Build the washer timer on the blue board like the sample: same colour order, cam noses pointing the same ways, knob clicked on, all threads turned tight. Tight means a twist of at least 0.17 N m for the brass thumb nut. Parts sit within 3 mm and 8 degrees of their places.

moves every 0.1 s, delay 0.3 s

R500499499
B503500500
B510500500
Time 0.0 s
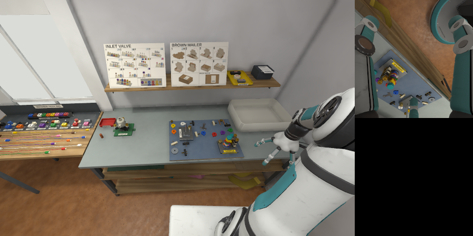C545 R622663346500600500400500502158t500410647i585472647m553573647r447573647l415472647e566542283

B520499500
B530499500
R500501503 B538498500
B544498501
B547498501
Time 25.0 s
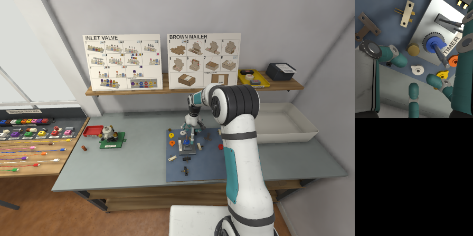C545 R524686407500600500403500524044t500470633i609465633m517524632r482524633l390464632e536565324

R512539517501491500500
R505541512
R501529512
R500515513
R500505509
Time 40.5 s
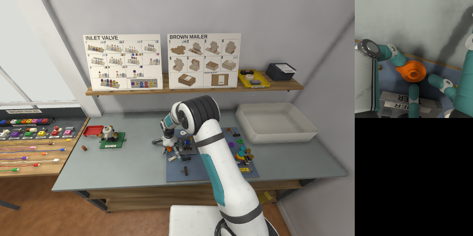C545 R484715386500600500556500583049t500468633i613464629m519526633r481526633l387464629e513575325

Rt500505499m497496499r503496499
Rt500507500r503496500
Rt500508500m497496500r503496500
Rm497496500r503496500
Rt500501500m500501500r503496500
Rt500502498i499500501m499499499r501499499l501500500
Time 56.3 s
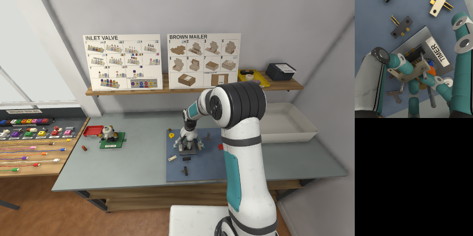C545 R515696382500600499496501600017t500485631i590471645m510513632r490514632l405469643e531559316

hold
hold
Rt500502499m496497496r503499498l496499498
R501498499t500501500m499499499r501500500l499500499
Rt500499500m500501500r500501500l501500500
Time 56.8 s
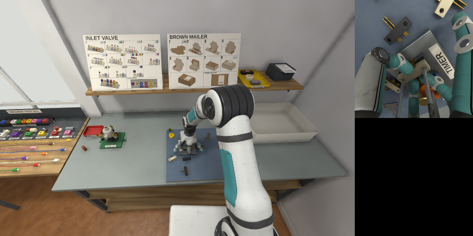C545 R515704382500600499496501600017t500484631i590471645m510513632r490514632l405469643e530562320

R501496499l501500501
R501486499t500499500m501501500r499501500
R501474499t500499500m501501500
R501459499t500496500i507498497m502503500r498503500l496499497
R503450501t500495500i513496492m502503500r498503500l490497493
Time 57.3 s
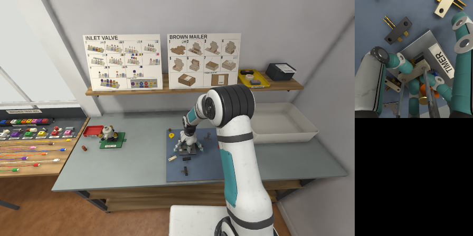C545 R515703382500600499496501600019t500483632i590471645m511514632r490515632l404469643e530562319

R511458515500503498500t500496501i517495489m502503500r498503500
R521475531500506497500i515495489l491497493
R528489542500508497500i511497491l494498495
R531497546500510496500t500499500i506498495
R531500546501511495500i503499497
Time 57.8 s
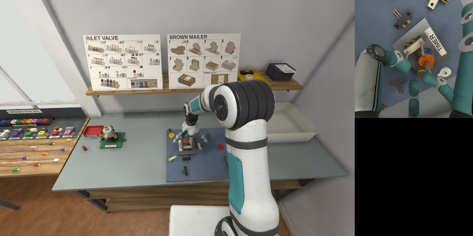C545 R518682387501600500499500600027t500479632i604466637m513517632r487518632l396466637e533553311

R530503544502512495500i502499498l496499497
R526515538502512495500l496499496
R520529529502511495500i503499497l496498496
R511541516502509495500
R504545506502508496500l498499498
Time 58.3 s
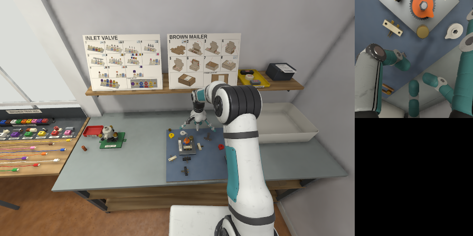C545 R534682411509600499519499598029t500477632i611464631m513518633r487518632l391465633e537564323

R500535504502505498500
R500521506501503499500
R500508505
hold
hold
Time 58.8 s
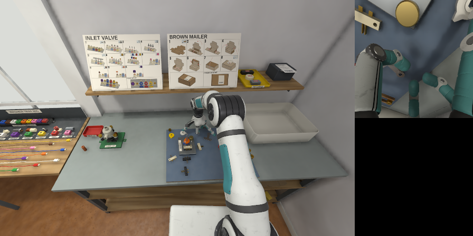C545 R538702418515599499532496595029t500477632i612464630m513518633r487518632l387463629e537581335

hold
R501507499501500500500
R501514499
R501516499
R501512499
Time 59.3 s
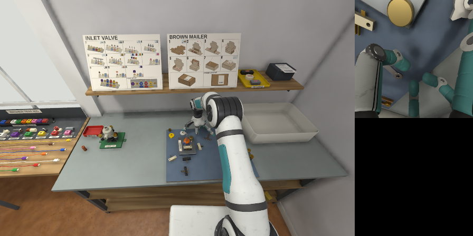C545 R538704419516599500533495594029t500477632i612464630m513518633r487518632l387463629e537584337

hold
R503501499
R506501502
R510500505
R513500506i501500499
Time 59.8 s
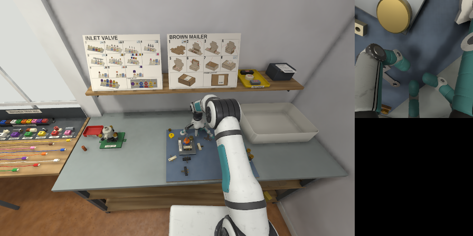C545 R538710419515599500533495594029t500477632i613463629m513518633r487518632l387463629e536587338

R515500507
R515499507
R514499507i501501499
R513499506
R512499505
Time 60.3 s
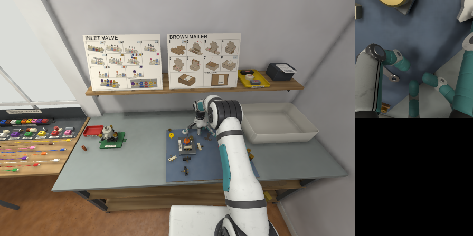C545 R543710423515599500533495594029t500477632i615462627m513518633r487518632l387463629e539589339

R508499503i500501500
Ri500501500
Ri499501500
Ri499501500
R500500499t500498500i500500499m501502500r499502500
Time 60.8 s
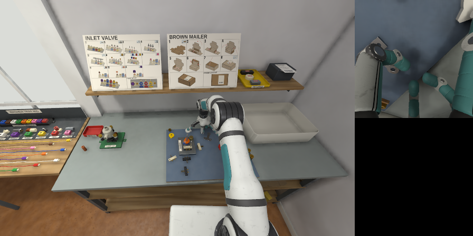C545 R548710426515599500533495594029t500477632i614463628m513518633r487518632l387463629e542592340

R495496499500499500500t500495500m503505500r497504500
R486492499500498501500t500491500i501500498m505507500r495507500
R469492500500496504500t500492501i502499496m505507501r495507501
R456495500500493507500
R452498501501492508500i504498496
R455500501501492508500
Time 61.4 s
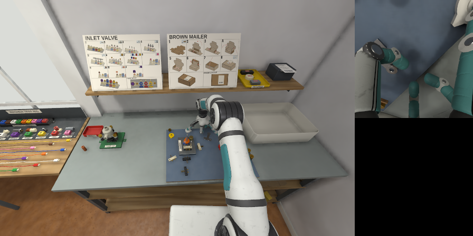C545 R543708426513599500531496595041t500471632i610465632m517523632r484523632l387463629e539590340

R465501500500494506500
R477501500500497504500i502499498
R488500499500499502500
hold
hold
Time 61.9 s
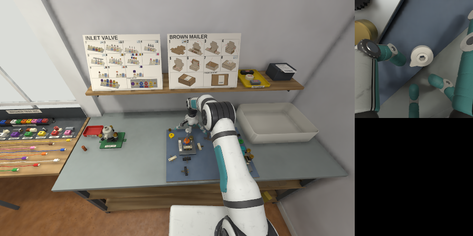C545 R522708426502600501520498598049t500468633i612464630m519526633r481526633l387463629e533591340

hold
hold
R500507499499500500500
R500514500
R500516500
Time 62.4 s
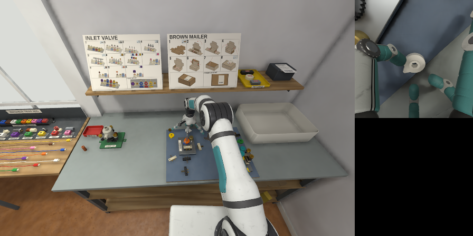C545 R519708426500600501519499598049t500468633i613463629m519526633r481526633l387463629e532592340

R500512499
R501506499500500501500
R501501499
hold
hold
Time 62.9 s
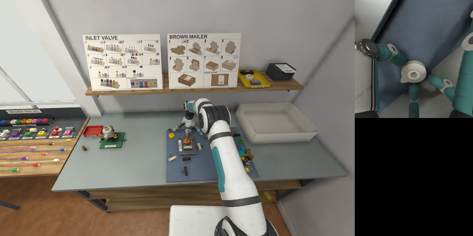C545 R518715426500600500519500598049t500468633i613463629m519526633r481526633l387463629e532597341

hold
Rt500501499m499498499r501498499
Rt500505499m497496499r503496499
Rt500508500m495493500r503496500
Rt500508500m497496500r503496500
Rm500500499r503496500
Rt500501500m500500499r503496500
Rt500502499i499500501m498496498r501499499l501500501
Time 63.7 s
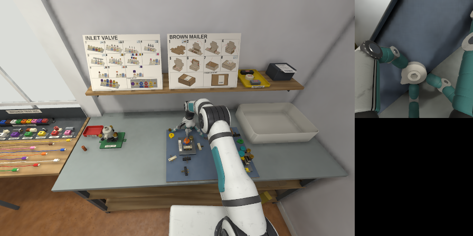C545 R518715427500600500519500598040t500473633i613463629m517523633r483523633l387463629e532597341

Rt500504497i496501503m496495498r501498498l505502505
R501498499i494502506m497496498l506502505
R501493499i494502505l506502505
R501488498t500504498i494502505l506502505
R501485493i494502505r501497499l506502505
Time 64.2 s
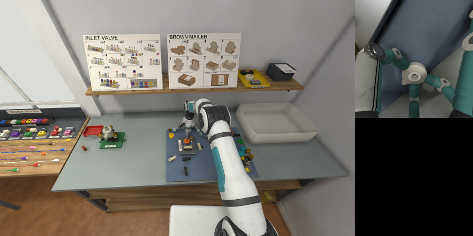C545 R518715427500600500519500598036t500476633i610464631m516522633r485522632l389464631e532597341

R501483487i494502505l506502505
R501477479
R502470474500498500500i498501501l501500501
R502462479500487500500r502497498
R502460488500475500500
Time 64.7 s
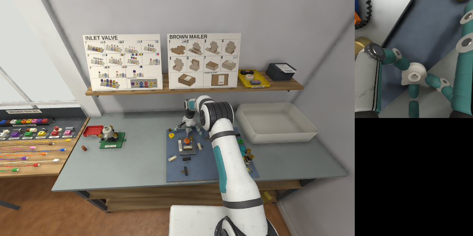C545 R518709423500600500519500598036t500476632i602466638m516522633r484521632l398467639e532591339

R501463495499464500500t500505498i502500499m498496498l501500500
R501468497499457499500t500505497i503499498r502496498
R500471497500454500500
R499473495500453500500l498500499
R500476493500452500500
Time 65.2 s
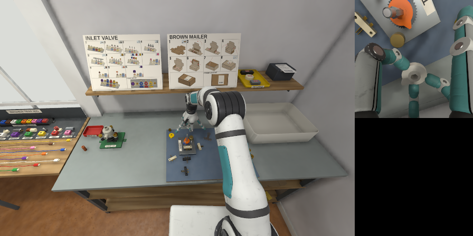C545 R519690416500600500477500597036t500476633i598468642m516522633r484521632l401467640e533574330

R499478491500452500500
R498480487500452500500
R497483483500452500500
R497488480500452500500
R496493477499453500500
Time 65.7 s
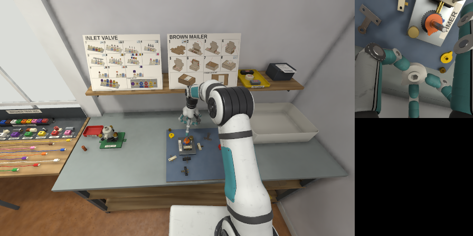C545 R518677413500600500410500544036t500476632i600467640m516522633r484521632l401468641e534566324

R496499475499453500500
R496504475500453500500
R496510477500456500500
R497515480500461500500
R499517487500470500500
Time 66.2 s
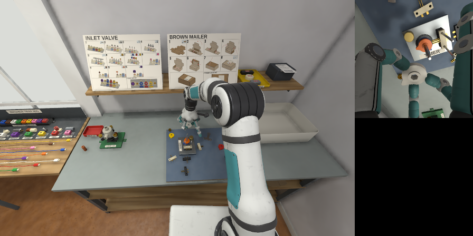C545 R516673401500600500409500458036t500476632i600467640m516522633r484521632l400468640e533558316

R500515494500480500500
R500508498500491501500
hold
R501499499500500500500t500504498i499500500r501497498
Rt500503499i500500499r501497499
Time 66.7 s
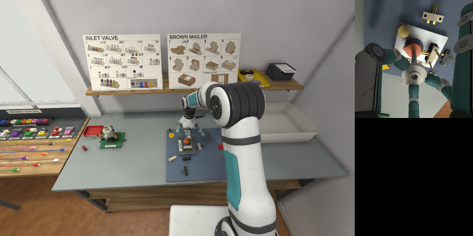C545 R514681394500600500446500416036t500476632i600467640m516522633r484521632l400468640e532557315

R501499499i500500499l498499499
Ri497501502
R501503499500501500500t500504498i494502503m499497499
R501507499500502499500
R501509499
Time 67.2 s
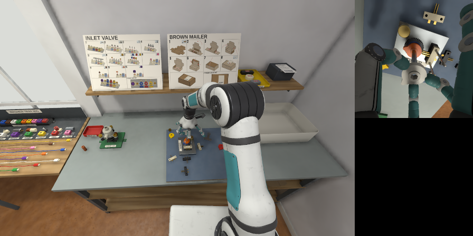C545 R514681394500600500447500415036t500476633i599468640m516522633r484521632l400468640e532557315

R501508499
hold
hold
R501499498
hold
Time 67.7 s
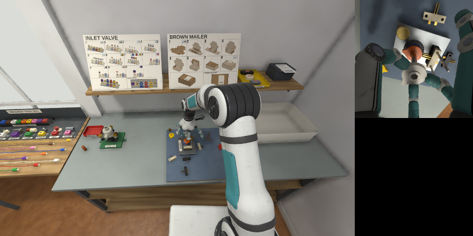C545 R514686394501600499445500416036t500476633i593470643m516522633r484521632l400468640e531559317

R501499499
hold
R501504499
R501514499
R501524499
R501529499
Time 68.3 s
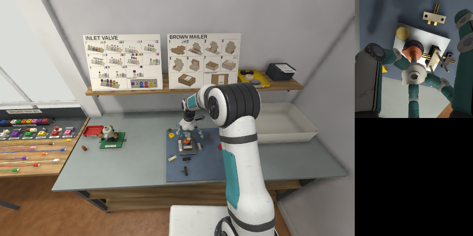C545 R514686394501600500445500416036t500476633i593470643m516522633r484521632l400468640e531559317

R501527499
R501522499500500500500
R501515499
hold
hold
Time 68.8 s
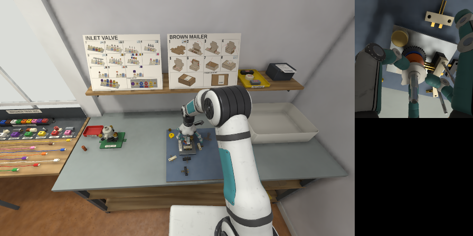C545 R514698394501600499445500416036t500476633i593470643m516522633r484521633l400468640e530565322

Rt500504497
Ri499500501
Rt500502499m499498499r501499499l499500499
Rt500500501i500500499m500499500r500499500l499500500
R501498499t500499500i500500499m500501500r499500500
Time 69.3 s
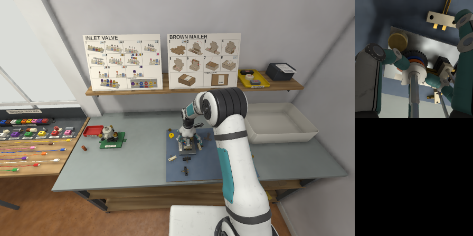C545 R514702394501600499445500416036t500476633i593470643m516522633r484521633l400468640e530567324

Rt500499500m501501500r499501500
R501492499i501500500m501501500
R501481499t500499500m501501500r499502500l501500501
R501467499500501500500t500497500m502502500r498502500
R501455498500502500500t500496500i505498497r499502500l497499498
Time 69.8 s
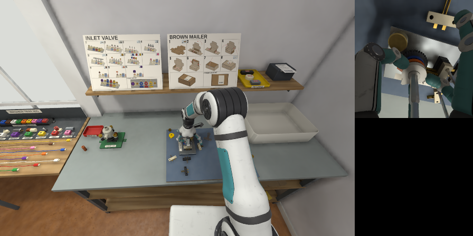C545 R514702394501600499445500416039t500474633i593470642m516523633r483522633l400468640e530566324

R497457494500510500500i511497494m501501500r500501500l492498494
R489471486500524500500i512496492l494498495
R483485480500535500500i511497492l495498496
R481494478500540500500i509497492l494498495
R482498477500542500500l493498494
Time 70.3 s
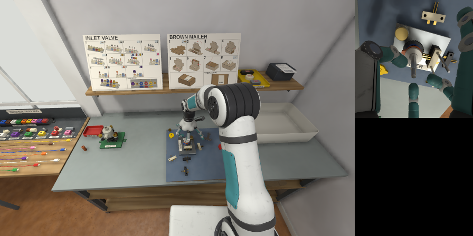C545 R513683393501600500436500423045t500470633i600467639m518525633r482524633l396467637e531557314

R483499478500543500500l495498495
R483499478501543500500i502499499
R483499479501543500500i502499499l498499498
R483500479500544501500l496499497
R483499479500544501500
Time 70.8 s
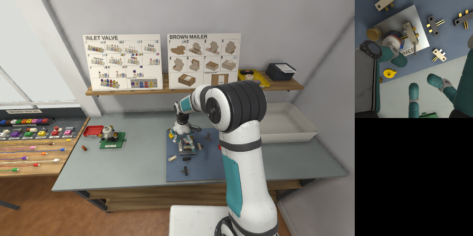C545 R503681381501600499401501489045t500470633i611464630m518525633r482524633l389464631e527552307

R483502479500543500500l499500499
R483507479500542500500
R487517483500540501500
R493528490500537501500
R498539496500527500500
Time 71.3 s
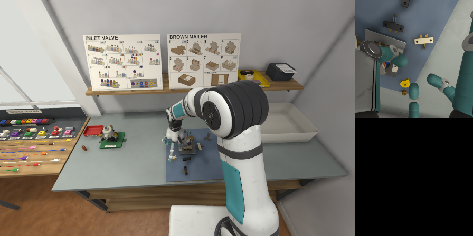C545 R493682371501600500423501564045t500470633i613463629m518525633r482524633l387463629e524550302

R500545499500513500500
R501541499
R502530498501500501500
R501517498
hold
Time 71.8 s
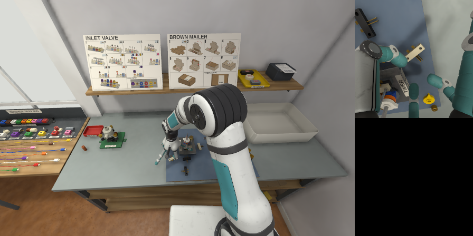C545 R490698367501600499461501592045t500470633i613463629m518525633r482524633l388464629e519557310

R501500499
hold
hold
R501506500t500502499m499499499
R501514501t500505498i499501501m498497498r502498499l502501502
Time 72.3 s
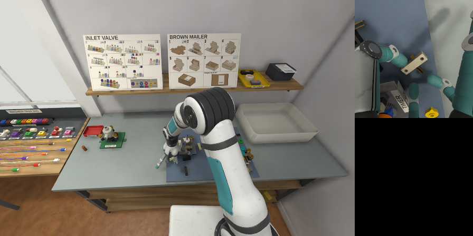C545 R490708367500600500461500592045t500470633i613463629m518525633r482524633l388464629e517562314

R501515500t500502500i500501500m499498500r501499500l500500499
R501511500t500502500i500500499m499499500l500500499
R501506499t500499500r501499500l498499499
Rt500499500i501499499l501500501
Rm500499500l500500501
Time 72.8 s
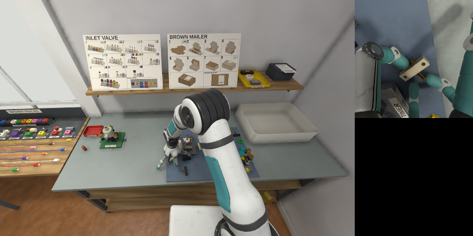C545 R490714367500600500461500592040t500473633i612464630m517523632r483523633l389464630e515565317

Rl501500501
Rt500502500m499499500r501499500l500499500
Rt500505500m497496500r503496500
Rt500508500m495494500r505493500
Rt500510500m494492500r506491500
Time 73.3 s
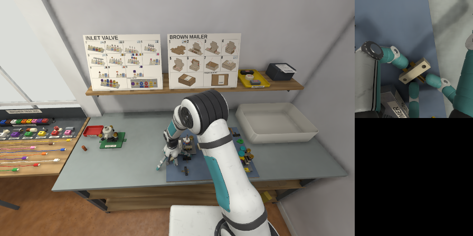C545 R490714367500600500461500592039t500473632i613463629m517522632r484522632l387464629e515566318

Rt500511500m493491500r507491500l500501500
Rt500500499i499500501m499499499r501499499l501501501
Rt500500498i496501503m499499498r501498498l503502503
Rt500501497i494502505m498498497r501497496l506502505
R501498499t500501499i494502505m499499499r501499499l506502505
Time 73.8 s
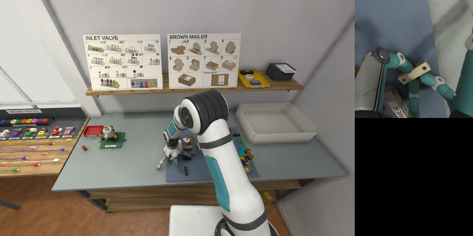C545 R490714367500600500461500592018t500485633i613463629m511514633r490514634l387463629e515566318

R501494499t500501500i494502505r501499499l506502505
R501488499t500501500i494502505m499499499r502499499l506502505
R501482500t500502499i494502504r502498498l506502505
R501476500500501500500i494502504l506502504
R501466499500504500500i494502504m498498499l506502504
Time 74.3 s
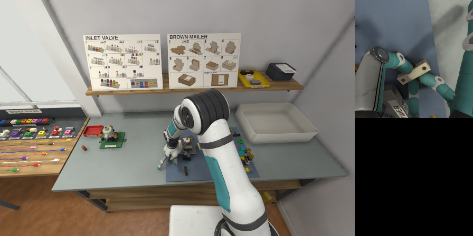C545 R490713367500600500461500592018t500483631i605465635m511514631r490514632l394466635e515565317

R502456500500507500500i494502504l505501503
R508451503500510500500i493502504l505501503
R516453508500512500500t500502499i494502503r503498498l505501503
R528464515499512500500t500503499i495502503m497498498r503497498
R537476520499512500500t500503498i496502502l503501501
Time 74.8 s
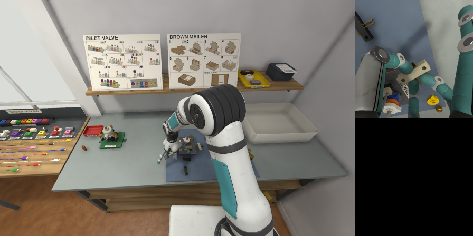C545 R491695368500600500468500595018t500484631i597468641m510514632r490513632l403468641e520556309

R541488522500511500500t500502499l502501501
R539495521500509499500t500501499m498498498r503498498
R531499516500506499500l502501501
R521500510500503500500i501500500
R511499504
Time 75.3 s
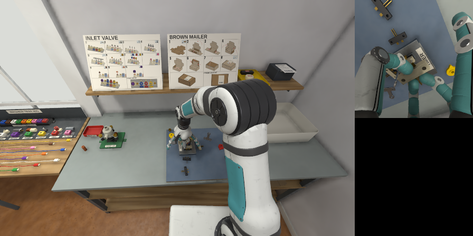C545 R507682377500600500489500599017t500484631i590471645m510514632r490513632l408470644e529550305

hold
R501499499501500499500
hold
hold
R501503500497501501500
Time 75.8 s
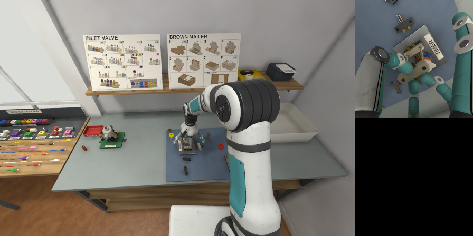C545 R515682381500600500493500600017t500484631i591471645m511513632r490513632l409471645e533551307

R501507501495501502500
R501509501
R501508499499500500500
R501504498
hold
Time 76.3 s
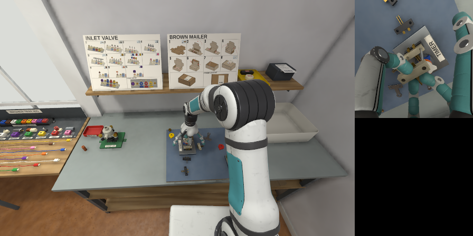C545 R515684382499600495494505600017t500484631i591471645m511513632r490513632l410471645e533554310

hold
R501509499t500501500m497499498
R501519499
R501526499
R501527499
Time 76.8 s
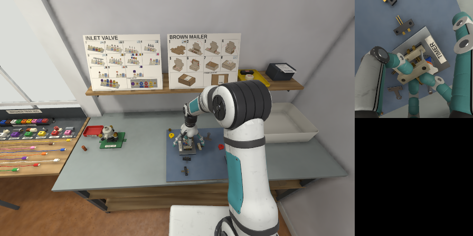C545 R515686382499600495494505600017t500484631i591471645m511513632r490513632l410471645e533554311

R501523499t500502499
R501518499
R501509499
R501502499
R501499499
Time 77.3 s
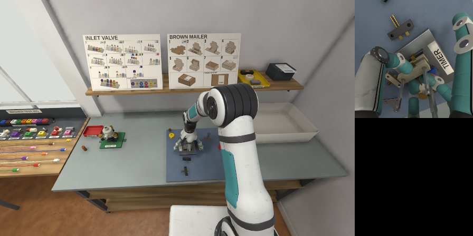C545 R515700382499600495494505600018t500484631i591471645m511514632r490513632l410471645e531561319

hold
Rm497499499r502499499
Rt500501500m499500500r501500500
R501498499t500499500m500501500r500501500
Rm501501500
R501496499t500498500r499501500
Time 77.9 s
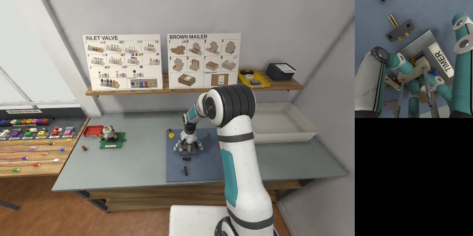C545 R515701382499600495494505600018t500484631i590471645m510514632r490514632l410471645e531562319

R501486499m501501500
R501473499t500496500i506498497m502503500r497503500l494498497
R505459500t500493500i513496492m504506500r496506500l487496492
R512454501t500490501i513495492m506509501r494508500l485495491
R531465504500498500500t500489502i512496491m506510502r494509501l487496491
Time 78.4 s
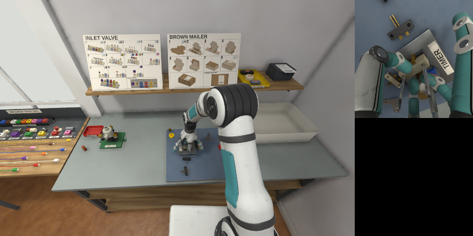C545 R515697382499600495494505600021t500482632i591471645m511515632r489515633l409471645e531560318

R549483507500497500500i510496492m504507501r495507501l490497492
R558494509500496500500i508497493
R559498508501495500500i506498495m501501500
R559499508501495500500
R559500508501495500500
